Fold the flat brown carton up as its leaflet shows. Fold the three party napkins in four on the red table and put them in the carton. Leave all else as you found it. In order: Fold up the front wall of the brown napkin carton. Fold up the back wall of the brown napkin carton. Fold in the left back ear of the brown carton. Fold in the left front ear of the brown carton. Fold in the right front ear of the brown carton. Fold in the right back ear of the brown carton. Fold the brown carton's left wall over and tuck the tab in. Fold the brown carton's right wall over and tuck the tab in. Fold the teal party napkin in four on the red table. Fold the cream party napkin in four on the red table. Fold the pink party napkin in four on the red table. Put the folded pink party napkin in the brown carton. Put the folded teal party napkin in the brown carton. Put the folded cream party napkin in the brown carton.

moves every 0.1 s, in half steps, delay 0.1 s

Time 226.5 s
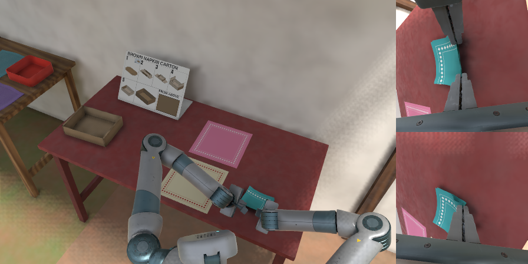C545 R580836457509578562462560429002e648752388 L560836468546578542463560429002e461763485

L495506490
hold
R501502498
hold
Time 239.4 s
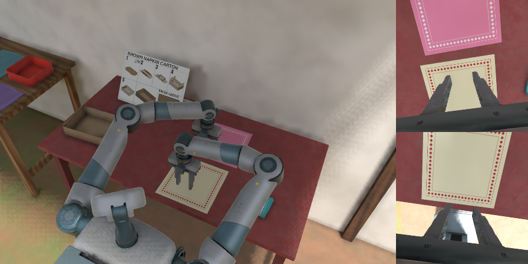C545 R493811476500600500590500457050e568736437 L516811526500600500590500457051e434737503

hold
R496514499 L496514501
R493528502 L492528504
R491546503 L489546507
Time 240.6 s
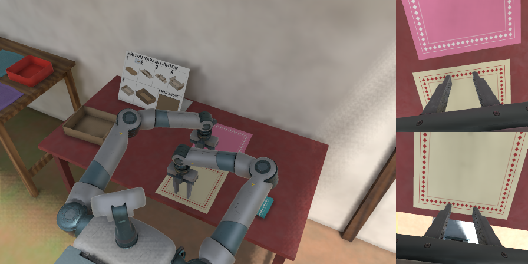C545 R490833478500600499591500458050e566749443 L514833529500600499591500458051e433749507

R499544497 L499544497
R499528497 L499526497
hold
hold
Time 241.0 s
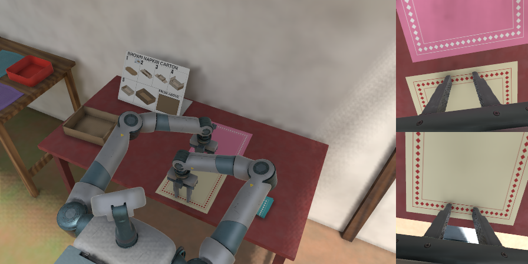C545 R490838478500600500591500458050e566753444 L514839529500600499591500458051e433752508

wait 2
R501502498
R501504498 L499504497
R501506498 L499508497
L499510497
R499508497 L500510500
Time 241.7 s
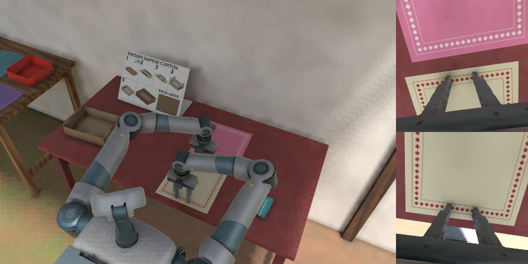C545 R490839478500600500591500458050e566753444 L514839529500600499591500458051e433753508

L500510500
R499508497501500498493 L500510500500500500490
R500508500 L498508499500500500490
R500508500500500500497 L499508497
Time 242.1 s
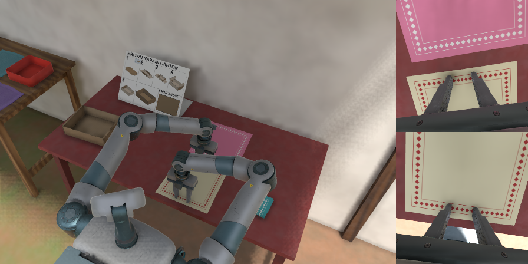C545 R490839478500600500591500458043e565753445 L514839529500600500591500458041e434753508

R501506498
L499508497500500500503
hold
R501506498500500500490 L499506497500500500490
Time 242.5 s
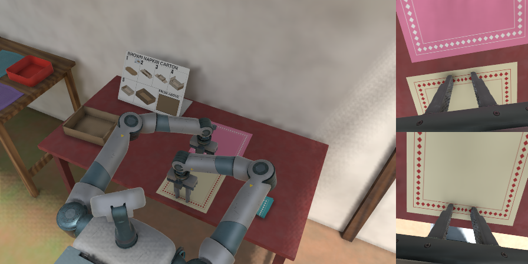C545 R490839478500600500591500458042e565753445 L514839529500600500591500458043e434753508

R501506498500500500490 L499506497500500500490
R501506498500500500503
hold
R501506498500500500490 L498508499500500500493
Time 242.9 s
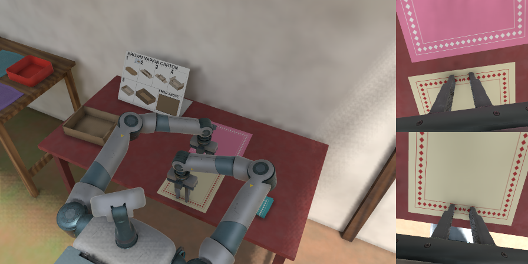C545 R490839478500600500591500458035e565753445 L514839529500600500591500458034e434753508

R501506498500500500490
hold
R500506500500500500503 L499506497
R500508500500500500495 L499506497500500500493
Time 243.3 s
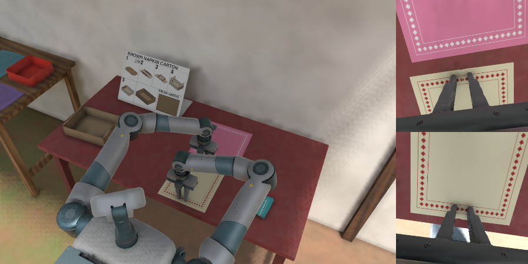C545 R490839478500600500591500458028e566753444 L514839529500600500591500458027e434753508

hold
R499506497 L499508497
hold
R501506498500498500490 L499508497500500500492
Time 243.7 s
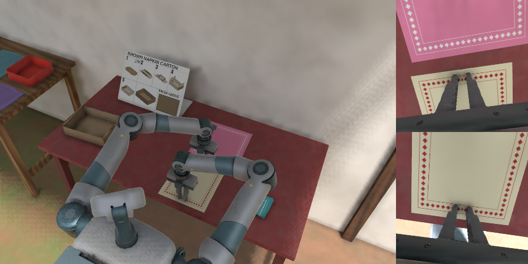C545 R490839478500600500591500457021e565753445 L514839529500600500591500458020e434753508

R501506498500498500490
R501506498500500500504
L498506499
R501508498500500500493 L498506499500500500496
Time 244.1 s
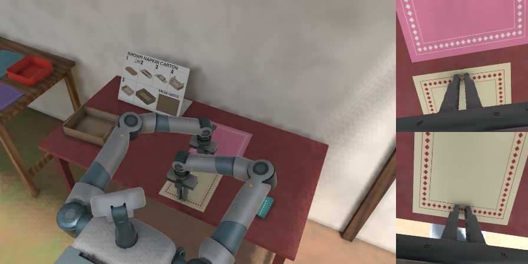C545 R490839478500600500591500458015e566753444 L514839529500600500591500458012e434753508

hold
L499508497
R499506497500500500504
R499506497500500500495 L499508497500500500495
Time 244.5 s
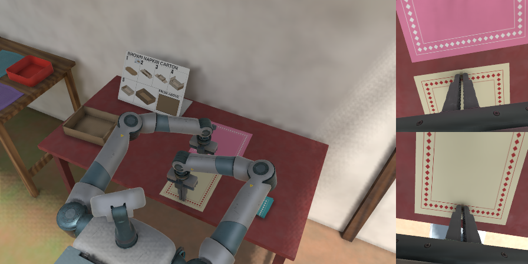C545 R490839478500600500591500458008e566753444 L514839529500600500591500458007e433753508

hold
R501508498
hold
hold
R500506500
hold
hold
R501508498
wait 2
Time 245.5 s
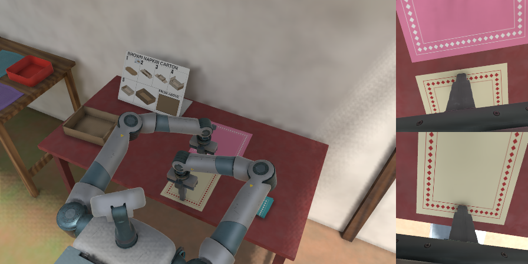C545 R490839478500600500591500458000e566753444 L514839529500600500591500458000e433753508

R501506498
hold
hold
hold
R501508498
L499506497
hold
R501506498 L499508497
hold
hold
hold
R501508498
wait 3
R501506498
hold
hold
R501508498
hold
hold
R501506498
hold
hold
R501508498
hold
hold
R501506498
hold
hold
R501508498
hold
hold
R501506498
hold
hold
R501508498
hold
hold
R501506498
hold
hold
R501508498
hold
hold
R501508498500500500510 L499506497500500500510
R501506498
hold
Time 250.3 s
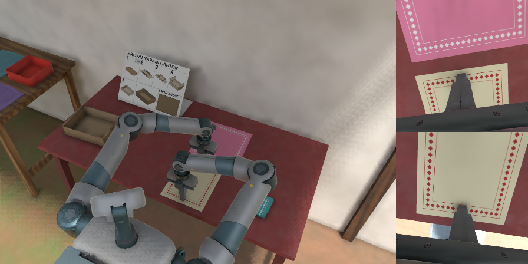C545 R490839478500600500591500458009e566754444 L514839529500600500591500458010e433753508

hold
R501506498500500500511 L498506499500500500511
hold
hold
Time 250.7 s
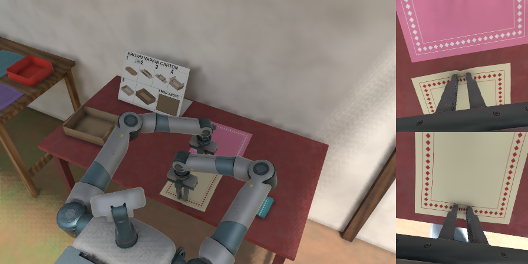C545 R490839478500600500591501458021e566754444 L514839529500600500591500458021e433753508

hold
R501506498500500500511 L499508497500500500511
hold
L499506497
hold
R499506497500500500510 L498506499500500500510
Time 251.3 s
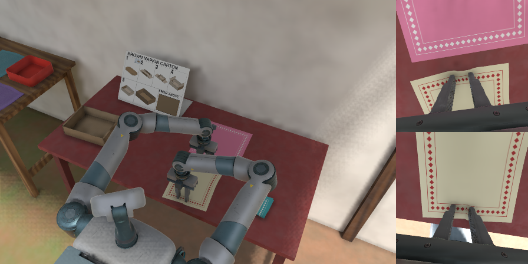C545 R490839478500600500591501458032e566754444 L514839529500600500591500458031e433753508

hold
L498508499
hold
R501506498500500500511 L498506499500500500511
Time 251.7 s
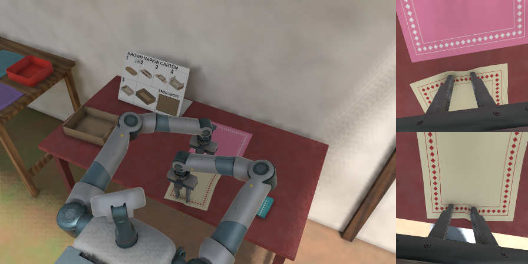C545 R490839478500600500591500458042e566753444 L514839529500600500591500458041e433753508

hold
hold
hold
hold
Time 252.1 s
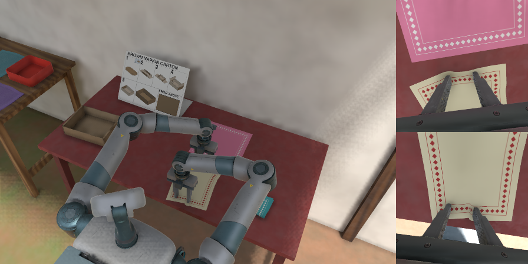C545 R490839478500600500591500458052e566753444 L514839529500600500591500458052e434753508

hold
hold
L498508499
hold
L498506499
R501508498
hold
R501506498
hold
L498508499
hold
L498506499
hold
hold
hold
hold
hold
hold
hold
L498508499
hold
L498506499
hold
hold
hold
hold
hold
hold
hold
L498508499
hold
L498506499
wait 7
L498508499
hold
L498506499
hold
hold
hold
hold
hold
R499494497 L498494499
R499478497 L498478499
R499458497 L498456499
R499440497 L499438497
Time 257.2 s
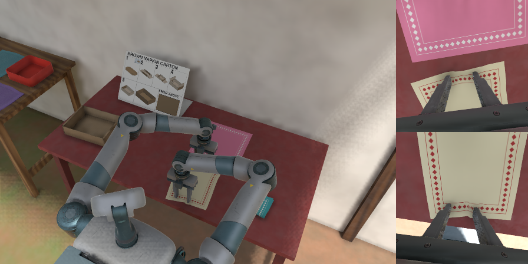C545 R490837478500600500591500458053e566752444 L514838529500600500591500458052e433752508

R499432497 L499430497
R499432497 L499432497
R498442499 L501442498
R499456497 L499458497e505476491
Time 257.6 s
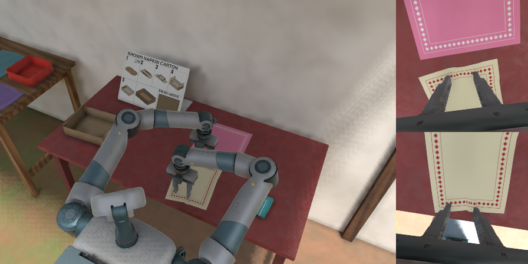C545 R490826478500600500591500458053e566746442 L514827529500600500591500458052e432746507

L499474497
R501488498
hold
hold
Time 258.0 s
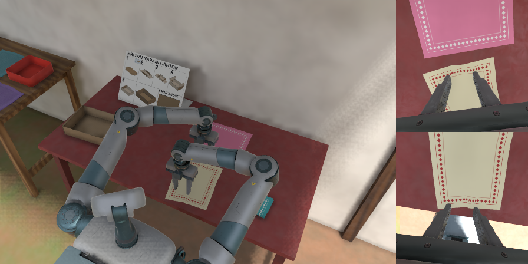C545 R490822478500600500591500458053e566744442 L514822529500600500591500458052e432744506

hold
hold
R510500495500508500503 L489500503501506498503
R524500491500516500509 L475498504501514498509
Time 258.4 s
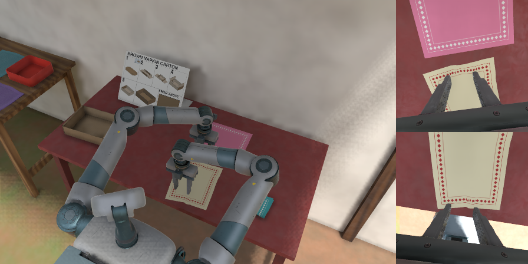C545 R490822478500600500590500457056e566744441 L513822529500600500590500457055e432744506

R539498485499526502500e535492471 L461496510499524497500
R547498484501532503506 L450496511499530497505
R554498484501536504500 L445496513499534497500
R555498487501538504506 L446496511499534496506
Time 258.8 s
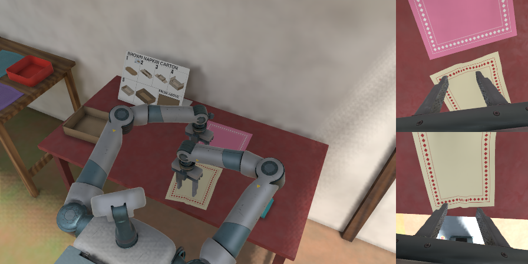C545 R497821476498600501582502443068e572743436 L506821531502600500583498444066e424744508

R552498488501538504500 L449498508499536496500
R547500490501538503505 L452500505499536496505e450502511
R544500495501538503500 L455500502501536498500
R538500500499538502506 L461500498501536498506
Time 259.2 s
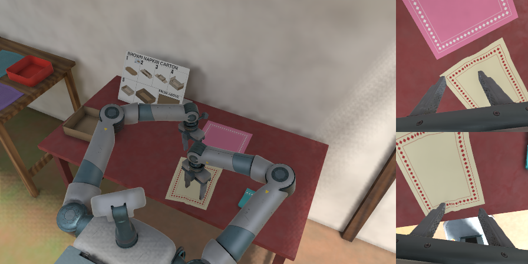C545 R506821475496600502568504427079e580743430 L498821533504600499570496429077e414744510

R532502504499538504500 L468500494501536498500
R527502507499538502506 L474502489499536497506
R524504510499538502500 L477502486501536498500
R523504512499538502506e508494488 L480504485501536498506
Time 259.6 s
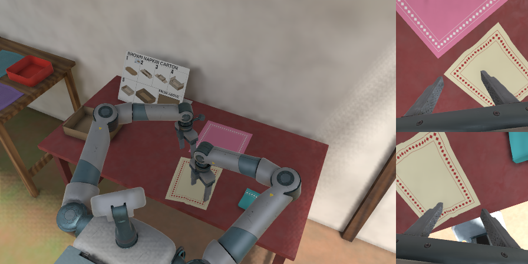C545 R511821476495600502551504414091e583743427 L494821532505600498554496416089e408745511

R521504513499538502500 L480504483501536498500
R521506513499538502506 L480506483501536498507
R521508513497538501500 L483506482503536499500e483500501
R521510513497538501506 L483508482503536499506
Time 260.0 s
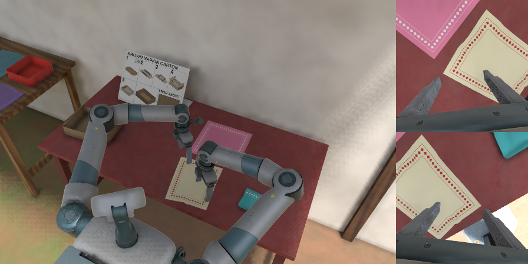C545 R514822478495600502531504405103e584742425 L491822529506600497536496407102e404747512

R522510516497538501500 L484510480503536499500
R522512518499538502506 L482512479501534498506
R520514521499538502500 L481514475501536498500
R520514523499538502506 L481514475501536498506
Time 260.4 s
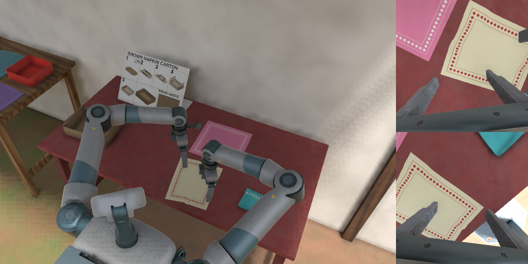C545 R518823482494600502510503401115e585743424 L488823526506600497516496401114e401747512

R519516525499538502500 L480516470503536499500
R520518528499538502504 L480518466503536499504
R520524540497538501500 L483524450503536499500
R518532552497536501504 L485534436503534499504e487510502
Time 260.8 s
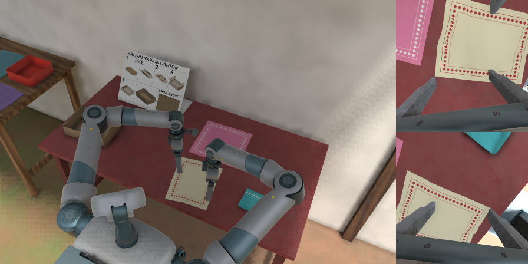C545 R521826486493600503488502401125e585745425 L485826521506600497495498400124e397749513

R515544558497536501500 L490546429503534499500e491514503
R510554552498534499500 L494558435503532499500e501520504
R505556535498524499500 L499558453503524499500
R501552517500514500500 L501552473
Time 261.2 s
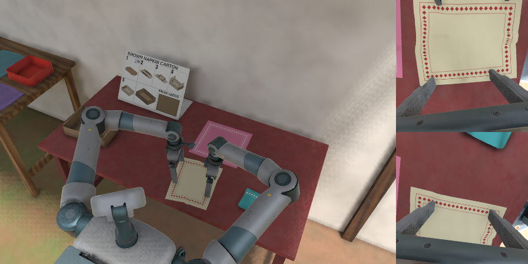C545 R523834495493600502470500405128e582750430 L484834511507600498478500403128e396752513

R501536504 L499534489
hold
hold
R499502497
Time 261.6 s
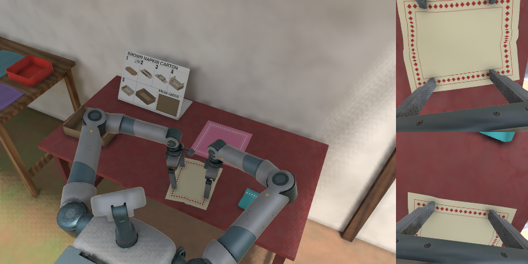C545 R523838496493600502467500405128e582753431 L484838510507600498476500403128e396754514

R498502499
hold
R498504499 L501504498
R499508497 L501510498
R499510497 L501514498
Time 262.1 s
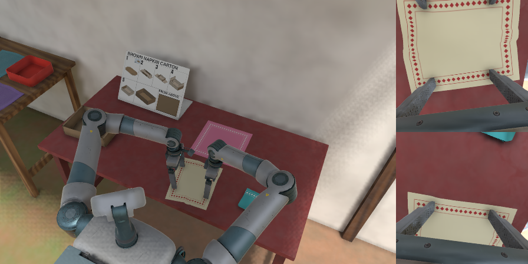C545 R523839496493600502467500405128e581753431 L484839510507600498476500403128e396755514

R501512498 L501514498
R501512498 L501514498
L501512498
R501510498
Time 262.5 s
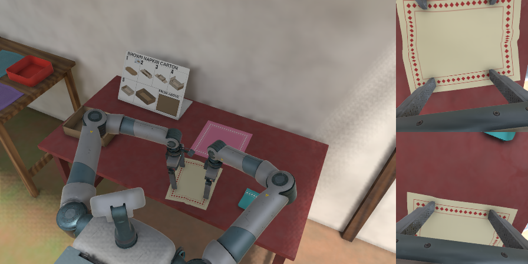C545 R523839496493600502467500405128e581753432 L484839510507600498476500403128e396755514

L501510498
L498510499
R503508497500502500500 L496510501500502500500
R504508495 L492510504500504500500
R506508494500504500500 L491510508500506500500
R507508492500504500500 L489510507500508500500
